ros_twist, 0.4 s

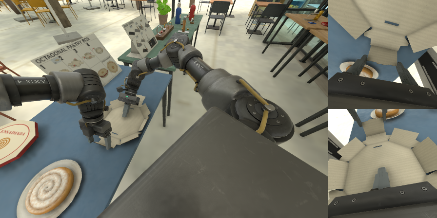R 528 -137 817, -36 70 -62, 88 47 3, 0. L 432 31 863, -19 35 -92, -88 -48 1, 83. Base. Camera 103 -51 1335, 46 -43 -78, -68 -73 0

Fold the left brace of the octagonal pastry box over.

right_twist: {linear: {x: 0.000, y: 0.000, z: 0.000}, angular: {x: 0.00, y: 0.00, z: 0.00}}
right_gripper: {position: 0.000}
left_twist: {linear: {x: 0.083, y: -0.153, z: 0.006}, angular: {x: -0.56, y: -0.31, z: 0.00}}
left_gripper: {position: 0.077}
cmd_vel: {linear: {x: 0.000, y: 0.000}, angular: {z: 0.000}}
